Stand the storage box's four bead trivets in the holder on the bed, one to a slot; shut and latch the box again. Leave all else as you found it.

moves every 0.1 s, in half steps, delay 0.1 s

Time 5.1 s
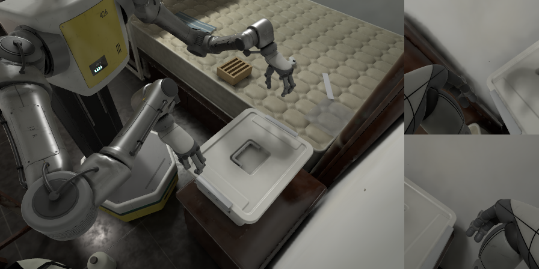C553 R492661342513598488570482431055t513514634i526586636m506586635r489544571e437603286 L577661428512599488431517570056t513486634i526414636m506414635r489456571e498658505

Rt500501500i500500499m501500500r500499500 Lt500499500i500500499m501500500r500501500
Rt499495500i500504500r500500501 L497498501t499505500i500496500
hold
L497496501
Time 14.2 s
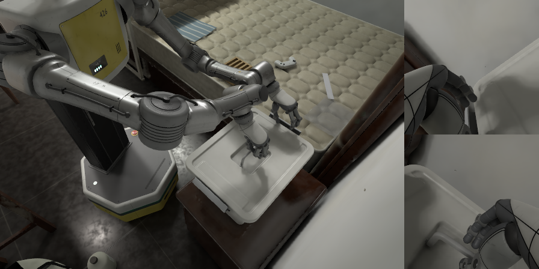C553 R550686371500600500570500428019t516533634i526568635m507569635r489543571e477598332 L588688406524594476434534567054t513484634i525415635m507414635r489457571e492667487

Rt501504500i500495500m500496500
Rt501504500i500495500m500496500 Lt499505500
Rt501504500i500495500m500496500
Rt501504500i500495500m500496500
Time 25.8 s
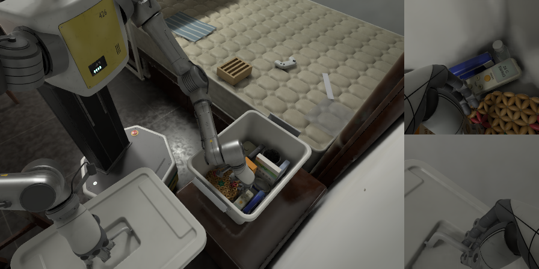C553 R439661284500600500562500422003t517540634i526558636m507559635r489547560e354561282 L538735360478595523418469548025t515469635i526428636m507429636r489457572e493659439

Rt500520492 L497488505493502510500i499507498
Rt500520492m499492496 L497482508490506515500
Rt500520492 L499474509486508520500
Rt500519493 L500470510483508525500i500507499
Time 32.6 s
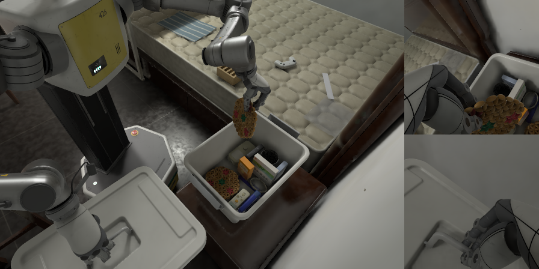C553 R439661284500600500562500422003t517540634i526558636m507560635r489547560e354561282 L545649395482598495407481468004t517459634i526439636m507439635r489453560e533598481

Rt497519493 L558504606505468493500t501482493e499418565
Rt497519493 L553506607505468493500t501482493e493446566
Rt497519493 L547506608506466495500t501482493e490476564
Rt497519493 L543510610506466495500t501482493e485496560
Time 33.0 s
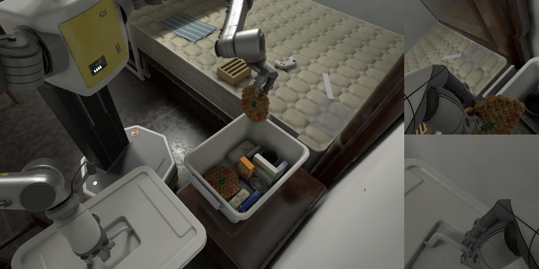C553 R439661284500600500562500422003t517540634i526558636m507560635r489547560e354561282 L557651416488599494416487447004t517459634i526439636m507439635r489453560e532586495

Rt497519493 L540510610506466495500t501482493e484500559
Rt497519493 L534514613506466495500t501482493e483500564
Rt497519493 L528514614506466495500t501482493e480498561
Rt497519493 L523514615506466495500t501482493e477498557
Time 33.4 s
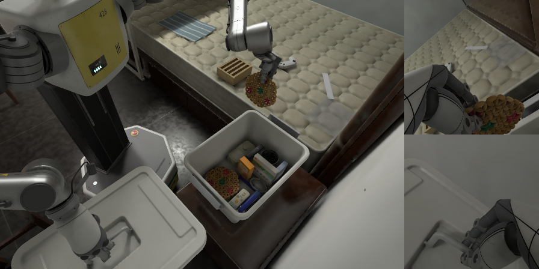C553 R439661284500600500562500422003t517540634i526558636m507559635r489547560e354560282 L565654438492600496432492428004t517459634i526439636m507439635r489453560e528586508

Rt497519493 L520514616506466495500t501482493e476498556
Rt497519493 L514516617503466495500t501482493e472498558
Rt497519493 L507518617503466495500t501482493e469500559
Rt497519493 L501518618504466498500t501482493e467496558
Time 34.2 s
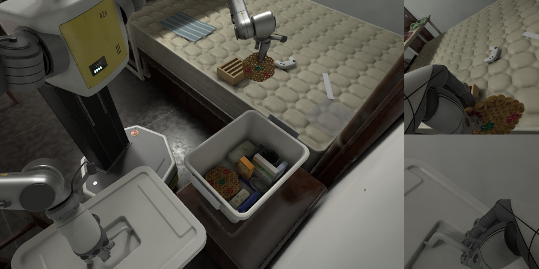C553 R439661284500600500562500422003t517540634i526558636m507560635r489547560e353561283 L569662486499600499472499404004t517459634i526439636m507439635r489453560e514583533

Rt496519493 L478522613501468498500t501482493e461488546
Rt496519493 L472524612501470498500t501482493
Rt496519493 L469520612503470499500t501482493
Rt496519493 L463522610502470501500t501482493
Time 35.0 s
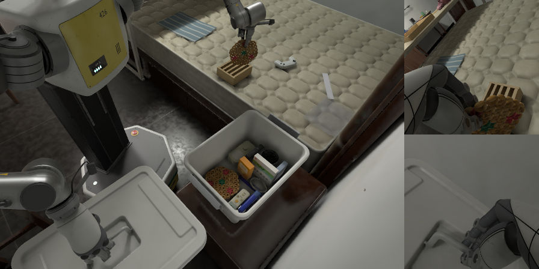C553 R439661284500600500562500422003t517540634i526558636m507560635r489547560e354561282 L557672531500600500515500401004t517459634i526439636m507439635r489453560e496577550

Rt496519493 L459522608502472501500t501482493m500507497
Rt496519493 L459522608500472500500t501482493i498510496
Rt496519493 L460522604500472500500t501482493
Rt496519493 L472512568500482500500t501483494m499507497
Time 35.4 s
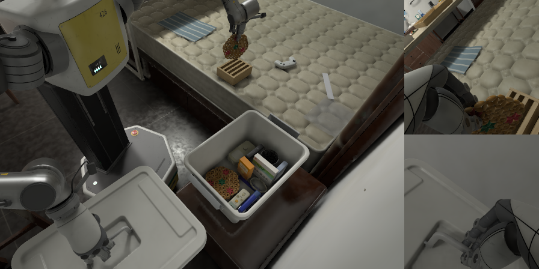C553 R439661284500600500562500422003t517540634i526558636m507559635r489547560e354561282 L549677554500600500535500406004t517459634i526439636m508439635r489453560e490575554

Rt496519493 L488502528t501483494
Rt496519493 Lt501482494
Rt496519493 Lt501482493
Rt496519493 Lt501482493
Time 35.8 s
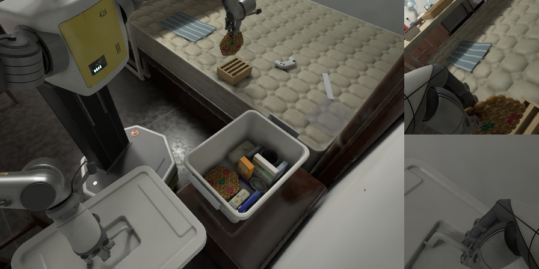C553 R439661284500600500562500422003t517540634i526558636m507559635r489547560e354561282 L546678560500600500540500408004t517459634i526439635m507439635r489453560e489574555

Rt496518493 Lt501482493
Rt496518493 L498500499t501483494
Rt496518493 L497500498t501483494
Rt496519493 Lt501482494
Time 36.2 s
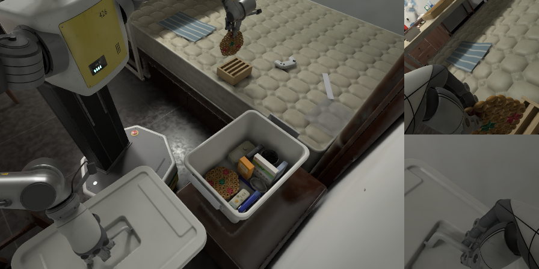C553 R439661284500600500562500422003t517540634i526558636m507559635r489547560e354561282 L546678560500600500540500408004t517459634i526439635m507439635r489453560e489574555

Rt496519493 Lt501482493
Rt496519493 L497498501500498500500t501482493
Rt496518493 Lt501482493
Rt496518493 L500508510500492500500t501483494
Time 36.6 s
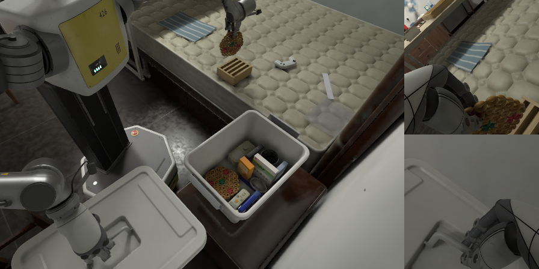C553 R439661284500600500562500422003t517540634i526558636m507559635r489547560e354561282 L546678560500600500540500409004t517459634i526439635m507439635r489453560e489574555

Rt496518493 L504528532503480499500t501483494
Rt496519493 L508548552503468502500t501483494
Rt496519493 L509556557503462502500t501482493
Rt496518493 L508566552503466502500t501482493
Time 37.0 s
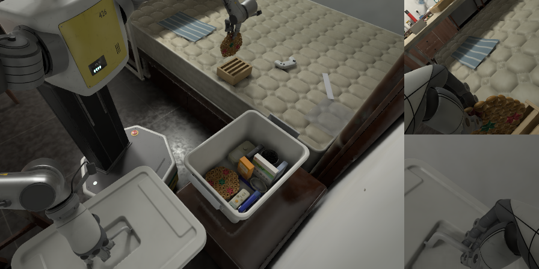C553 R439661284500600500562500422003t517540634i526558635m507559635r489547560e354561282 L548685567498600501555502416004t517459634i526439635m507439635r489453560e494582552

Rt496518493 L504584537503476499500t501482493
Rt496518493 L501592520503486499500t501483494
Rt496518493 L501584506504494501500t501483494
Rt496518493 L501568498503500502500t501483494
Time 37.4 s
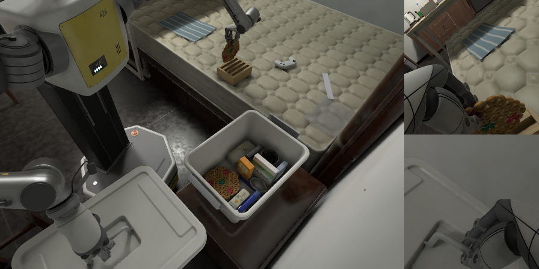C553 R439661284500600500562500422003t517540634i526558635m507559635r489547560e354561282 L549703574497600502567503426004t517459634i526439635m507439635r489453560e500598547

Rt495518493 L499552497t501482493
Rt495518493 L497538501t501482493e511532484
Rt495518493 L496528502499500497500t501482493e508520488
Rt495518493m499493496 L496516502t501490497i498506498m500504498
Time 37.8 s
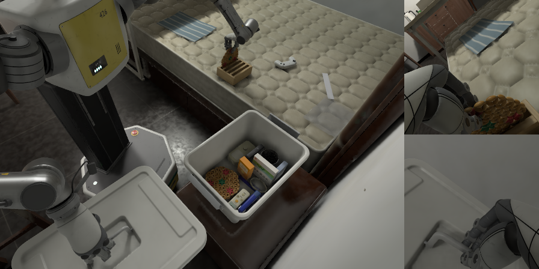C553 R439661284500600500562500422003t517539634i526558635m507559635r489547560e354561282 L549713574496600503567505426004t517459634i526439635m507439635r489453560e503605544

Rt495518493 L497510501499500497500t500499500i500501500m500501500
Rt495519493 Lt500501500i500499500m500499500
Rt495519494 L497498501
Rt495519494 L496494502498500499500t500500499i500499500m500499500
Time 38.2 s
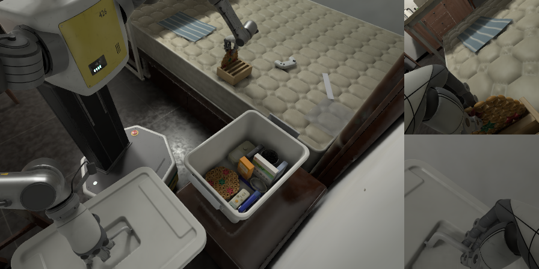C553 R439661284500600500562500422003t517539634i526558635m507559634r489547560e354561282 L549715574498600503567504426007t517461635i526438636m507438636r489453560e503606544

Rt495519493 L494488505495500494500t500501500i500499500m500499500
Rt495519493 L489482509490500490500t499504500i500495500m500496500
Rt495519493 L485478514486500488500t499505500i500496500r500502505
Rt495519493 L485468514488500489500t500502500i500498500m500498500
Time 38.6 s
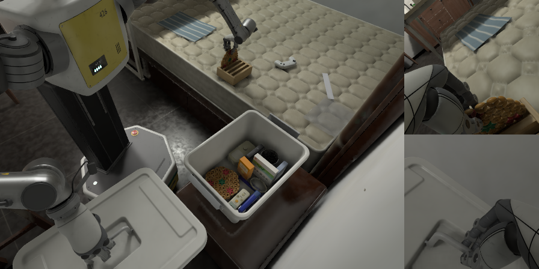C553 R439661284500600500562500422003t517539635i526558635m507559634r489547560e354561282 L548713575502600498567497426012t516463635i526435636m507435636r489454560e499600548

Rt495519493 L490446508t499503500i500497500m500496500r500501506
Rt495519493 L494440501t499504500i500496500m500495500r500501506
Rt495519493 L497462498r500501505
Rt495519493 L498488499r500501504
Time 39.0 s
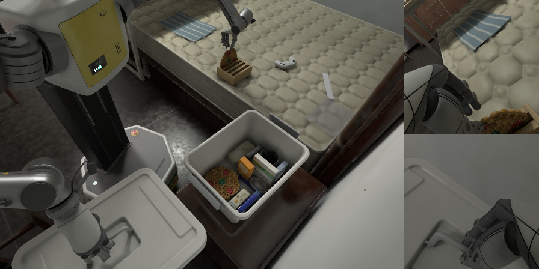C553 R439661284500600500562500422003t517539635i526558635m507559634r489547560e354561282 L546703576506600494567492426021t516468635i526431636m507430636r489456568e495591552

Rt495519493
Rt495519493
Rt495519493 L501482491503500502500
Rt495519493 L508444471505502506500
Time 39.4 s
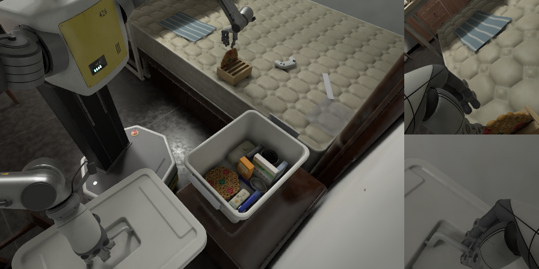C553 R439661284500600500562500422003t517539635i526558635m507559634r489547560e354561282 L546703576505600494567492426024t515469634i526430636m507429636r489457571e495591552

Rt495519493m500493497 L520418446509506508500
Rt495519493 L532424422507514507500
Rt495519493 L541448405505522503500
Rt495519493 L547470396503528502500
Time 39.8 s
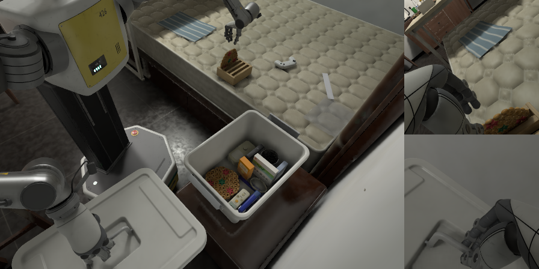C553 R439661284500600500562500422003t517540635i526558635m507559635r489547560e354561282 L551689564501600499562499421024t515469634i526430636m507429636r489457571e497585551

Rt495519493 L549482393502530501500e535510471
Rt495519493 L551486391500530500500e542514463
Rt495519493 L551484391498530499500
Rt495519493 L548484392500530500500
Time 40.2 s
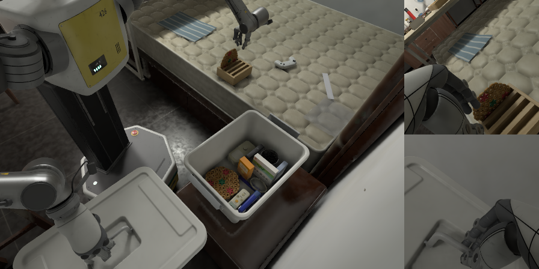C553 R439661284500600500562500422003t517540635i526558635m507559635r489547560e354561282 L561685542500600501544500410024t515469634i526430636m507429636r489457571e504588544

Rt495519493 L548484395500530500500
Rt495519493 L547486394500530500500
Rt495519493 L545486393498532499500
Rt495519493 L542484390498532499500
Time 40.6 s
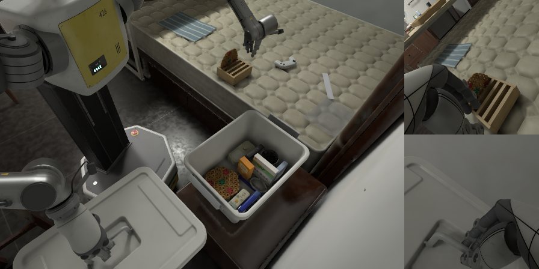C553 R439661284500600500562500422003t517540635i526558635m507559635r489547560e354561282 L571682520500600501524501403024t515469634i526430636m507429636r489457571e512592536

Rt495519493 L536486388497534501500e539512447
Rt495519493 L530486387499538502500e539508444
Rt495519493 L524486388497540501500
Rt495519493 L517486388498540499500
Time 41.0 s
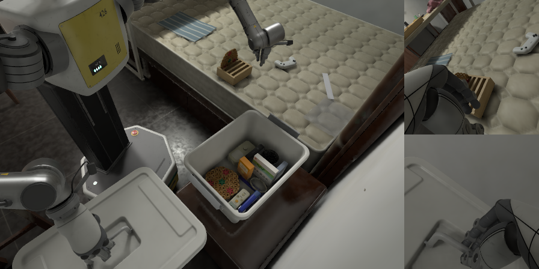C553 R439661284500600500562500422003t517540635i526558635m507559635r489547560e354561282 L578680497499600500498500400024t515469634i526430636m507429636r489457571e519594525

Rt495519493 L510488390498540499500
Rt495519493 L502490395497540501500
Rt495519493 L497492398496540502500e522504457
Rt495519493e506502499 L492492402497540501500e521502456
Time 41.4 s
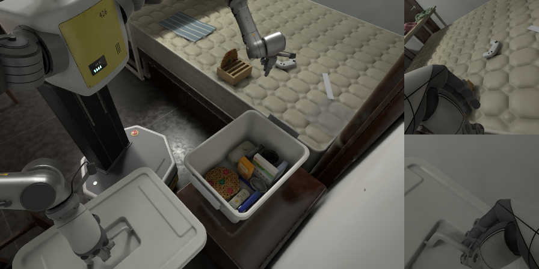C553 R439661284500600500562500422003t517540635i526558635m507559635r489547560e353561283 L580678474498600499470499405024t515469634i526430636m507429636r489457571e524596516

Rt495519493 L487492406499540502500e517502461
Rt495519493e511496495 L483492408496540502500e514504461
Rt495519493 L479496410496540502500e514510461
Rt495519493 L477494414496540502500e513504463
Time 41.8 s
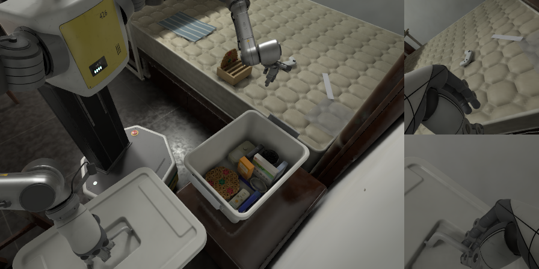C553 R439661284500600500562500422003t517540635i526558635m507559635r489547560e354560282 L578676454497600499444497417024t515469634i526430636m507429636r489457571e527596508

Rt495519493 L471498415496542502500
Rt495519493 L467496417496542502500
Rt495519493 L466494418496540502500
Rt495519493 L465496420498540503500e511502464
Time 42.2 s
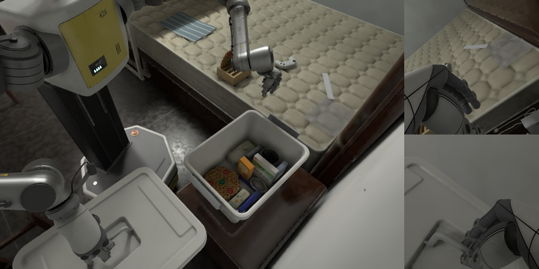C553 R439661284500600500562500422003t517540635i526558635m507559635r489547560e354561283 L572676436494600498423495437024t515469634i526430636m507429636r489457571e529597502

Rt495519493 L466496418496540502500e511500459
Rt495519493 L465496417496540502500
Rt494519493 L465498417496540502500
Rt494519493 L464500419498540503500
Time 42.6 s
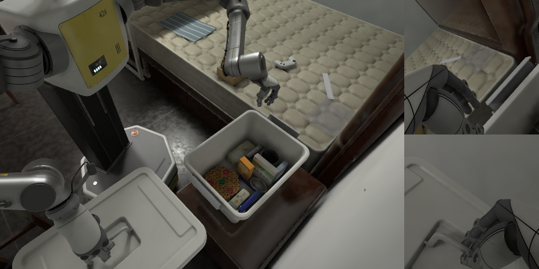C553 R439661284500600500562500422003t517540635i526558635m507559635r489547560e354561282 L565675419492600499408492461024t515469634i526430636m507429636r489457571e531598494

Rt494519493 L465504417498540506500e507508454
Rt494519493 L466508416498540506500e507504447
Rt494519493 L464512415498540506500
Rt494519493 L463520413502540508500
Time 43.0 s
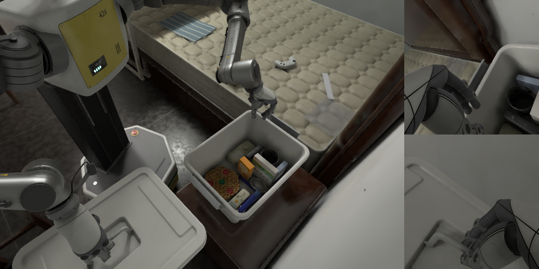C553 R439661284500600500562500422003t517540635i526558635m507559635r489547560e354561282 L557677401489599501401489489024t515469634i526430636m507429636r489457571e533599483

Rt494519493 L462528411503540509500
Rt494519493 L463536406505540511500e497520416
Rt494519493 L463546406505538513500e493522408
Rt494519493 L463556409507536515500e487530403
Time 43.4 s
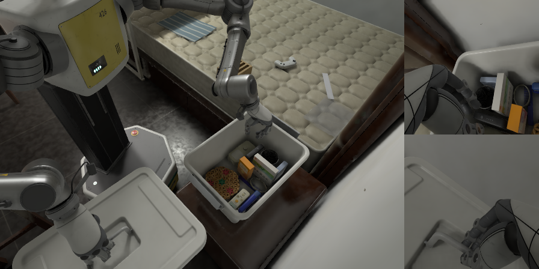C553 R439661284500600500562500422003t517540635i526558635m507559635r489547560e354561282 L550683383482598509403481517024t515469634i526430636m507429636r489457571e532603466

Rt494519493 L465572417508532513500e478542405
Rt494519493 L472584432505526511500e473552413
Rt494519493 L478600451504520508500
Rt494519493 L486610471502512504500
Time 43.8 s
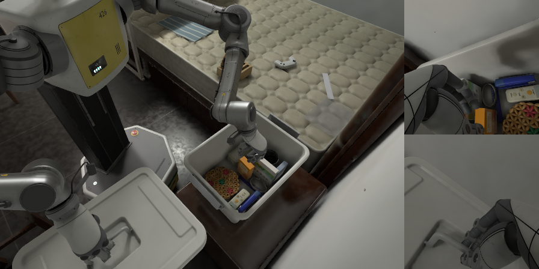C553 R439661284500600500562500422003t517540635i526558635m507559635r489547560e354561282 L543699367476595519411471535024t515469634i526430636m507429636r489457571e527613449

Rt494519493 L492616487
Rt494519493 L497618501498502499500e459578467
Rt494519493 L499602504498500499500e462564474
Rt494519493 L501558506
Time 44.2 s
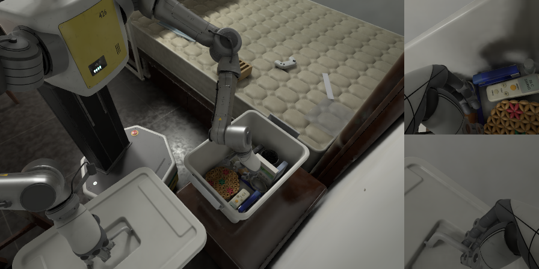C553 R439661284500600500562500422003t517540635i526558635m507559635r489547560e354561282 L541723363476594522414469539024t515469634i526430636m507429636r489457571e519627442

Rt494519493
Rt494519493
Rt494519493
Rt494519493
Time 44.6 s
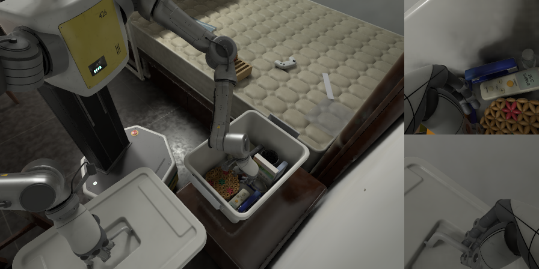C553 R439661284500600500562500422003t517540635i526558635m507559635r489547560e354561283 L541727364476595521413469539024t515469634i526430636m507429636r489457571e518629442

Rt494519493
Rt494519493 L501498506
Rt494519493
Rt494519493
Rt494519493
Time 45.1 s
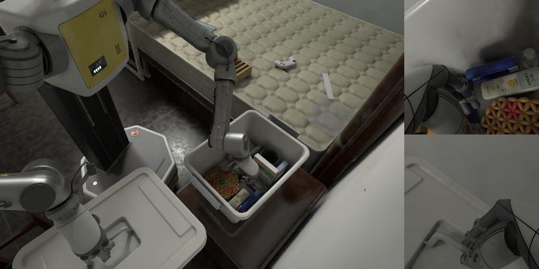C553 R439661284500600500562500422003t517540635i526558635m507559635r489547560e354561283 L542727364476595521413469539024t515469634i526430636m507429636r489457571e518629442

Rt494519493
Rt494519493 L499500502
Rt494519493 L502522501
Rt494519493 L503548499
Rt494519493 L501552498
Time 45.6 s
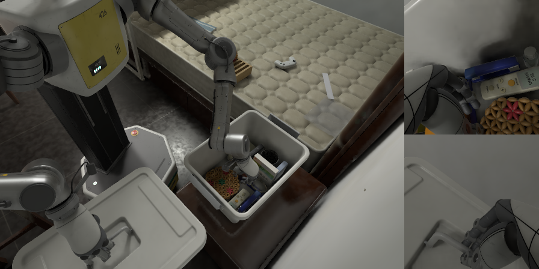C553 R439661284500600500562500422003t517540635i526558635m507559635r489547560e354561283 L542732364476595521413469539024t515469634i526430636m507429636r489457571e516632440

Rt494519493i498490496 L498536499
Rt494519493 L489518505
Rt494519493 L480506508
Rt494519493 L477498509i499500500
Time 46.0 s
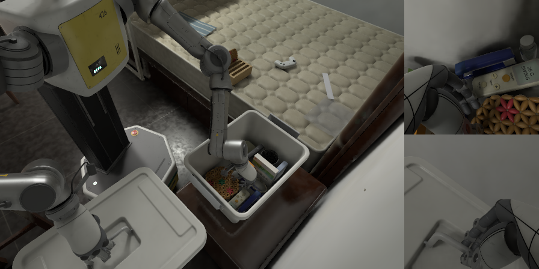C553 R439661284500600500562500422003t517539635i527558635m508559635r489547560e354561283 L541737364476595521413469539024t515469634i526430636m507429636r489457571e513636440

Rt494519492 L475498507
Rt494519492 L478498500i499499500e498498496
Rt494519492 L482500490e494498484
Rt494519493 L485500490499498502500e493502483
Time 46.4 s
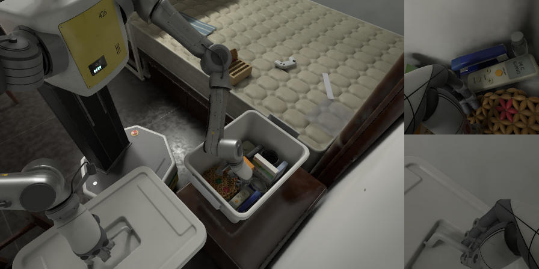C553 R439661284500600500562500422003t517539634i527558635m508559635r489547560e354561282 L537737364476595521413470539024t515469634i525429636m507429636r489457571e514636440

Rt494519493 L488500496500494500500i501500500
Rt494519493
Rt495519493
Rt495519493 Li501502499
